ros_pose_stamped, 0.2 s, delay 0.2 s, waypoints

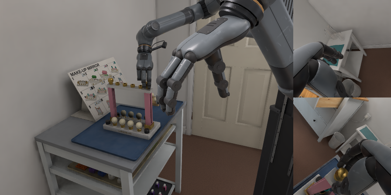R 380 -356 1034, 0 -2 -100, 39 92 -1, 31, tips 17 23 124, 26 70 125, 6 71 125, -13 40 67. L 452 203 1199, 0 0 -100, -100 0 0, 96, tips 17 13 122, 29 -106 123, 6 -107 125, -18 -107 121. Camera 627 521 1346, -24 -89 -38, -96 28 -4
right_pose: {position: {x: 0.3804, y: -0.3556, z: 1.0341}, orientation: {x: 0.199, y: 0.980, z: -0.008, w: 0.003}}
right_gripper: {position: 0.0314}
right_thumb: {thumb_x: 0.0169, thumb_y: 0.0228, thumb_z: 0.1239}
right_index: {index_x: 0.0257, index_y: 0.0704, index_z: 0.1248}
right_middle: {middle_x: 0.0056, middle_y: 0.0708, middle_z: 0.1247}
right_ring: {ring_x: -0.0131, ring_y: 0.0403, ring_z: 0.0669}
left_pose: {position: {x: 0.4524, y: 0.2035, z: 1.1987}, orientation: {x: -0.707, y: 0.707, z: 0.000, w: 0.001}}
left_gripper: {position: 0.0960}
left_thumb: {thumb_x: 0.0169, thumb_y: 0.0127, thumb_z: 0.1220}
left_index: {index_x: 0.0291, index_y: -0.1060, index_z: 0.1235}
left_middle: {middle_x: 0.0056, middle_y: -0.1069, middle_z: 0.1246}
left_ring: {ring_x: -0.0180, ring_y: -0.1070, ring_z: 0.1210}

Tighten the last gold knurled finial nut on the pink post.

right_pose: {position: {x: 0.3812, y: -0.3563, z: 1.0349}, orientation: {x: -0.257, y: 0.967, z: -0.002, w: 0.001}}
right_gripper: {position: 0.0203}
right_thumb: {thumb_x: 0.0169, thumb_y: 0.0288, thumb_z: 0.1239}
right_index: {index_x: 0.0246, index_y: 0.0650, index_z: 0.1248}
right_middle: {middle_x: 0.0056, middle_y: 0.0658, middle_z: 0.1247}
right_ring: {ring_x: -0.0131, ring_y: 0.0403, ring_z: 0.0670}
left_pose: {position: {x: 0.4530, y: 0.2032, z: 1.1982}, orientation: {x: -0.706, y: 0.708, z: 0.000, w: 0.000}}
